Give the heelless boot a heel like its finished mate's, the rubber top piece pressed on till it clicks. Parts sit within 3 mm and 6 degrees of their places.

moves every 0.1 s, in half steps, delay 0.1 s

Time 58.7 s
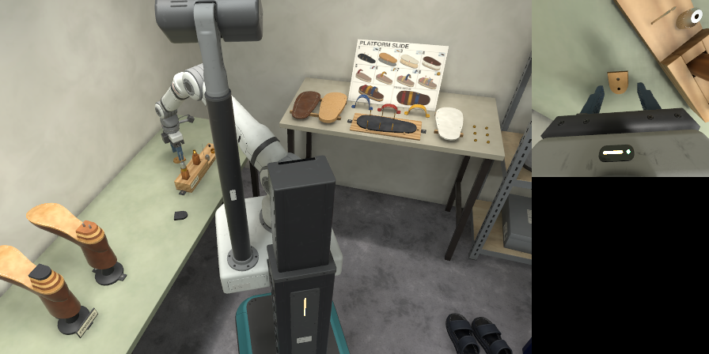C541 R395752584500600500553500415060e445638527

R501508502
R500502500
hold
hold
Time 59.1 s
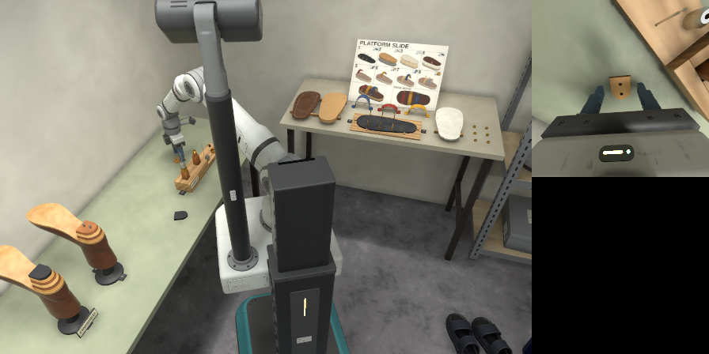C541 R396754585500600500552500415060e445640528

hold
R500508500500498500493
R502516499
R502520499
R500514500
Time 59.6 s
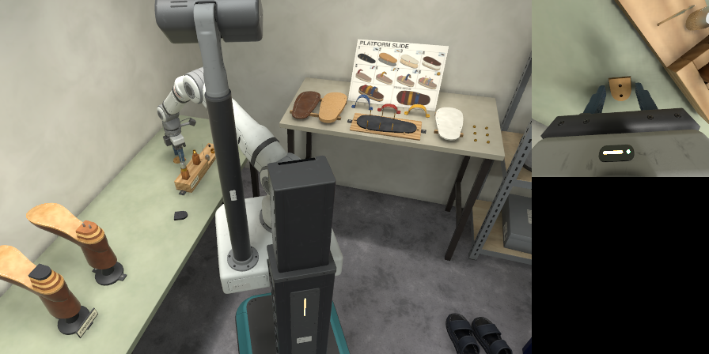C541 R396756585500600500553499415053e444641528

hold
hold
hold
R500500500500500500475
hold
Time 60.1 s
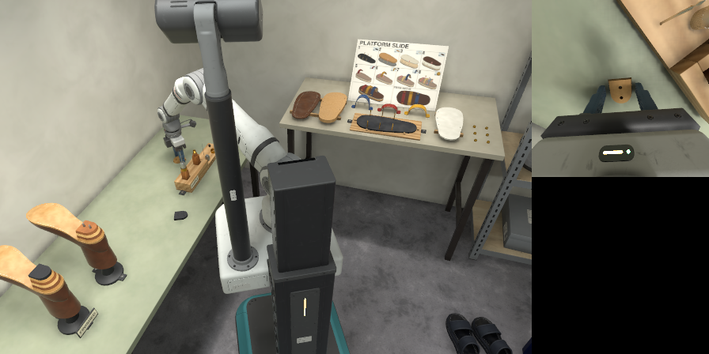C541 R396757585500600500553500415053e444642529

hold
hold
hold
hold
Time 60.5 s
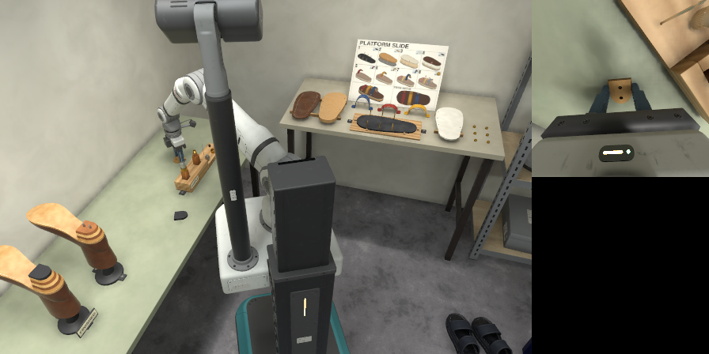C541 R396758585500600500553500415040e444642529

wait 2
R498478490502496499500
R495456478502488499500
R490432454500476500500
R486426432498466501500
R479424416500460500500
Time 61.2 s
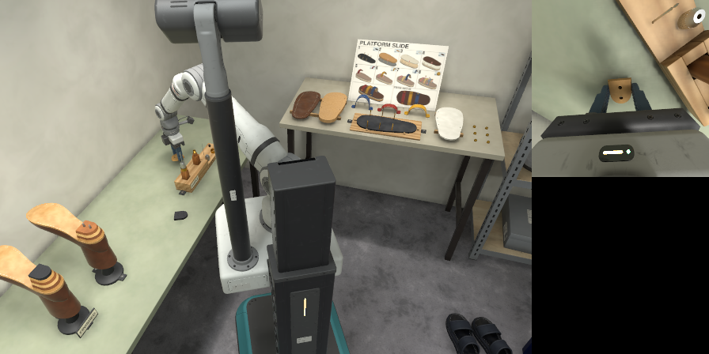C541 R395750580500600500559500419040e445636525

R478428408500458500500
R477434401499456498500
R478440397499454498500
R476446393500452500500
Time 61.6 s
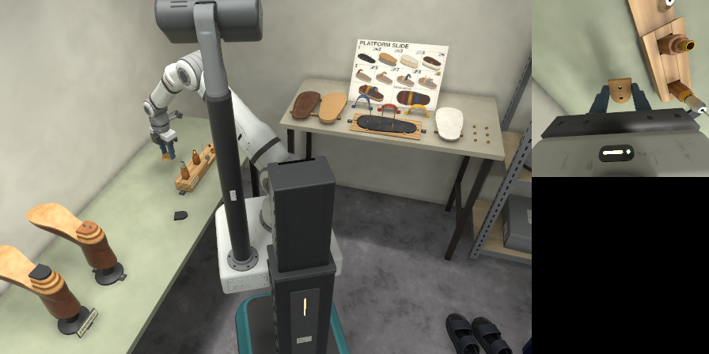C541 R391736563500600501580500440040e446621513

R476452393498454501500
R476456393497454499500
R474456392497454499500
R473456390500452500500
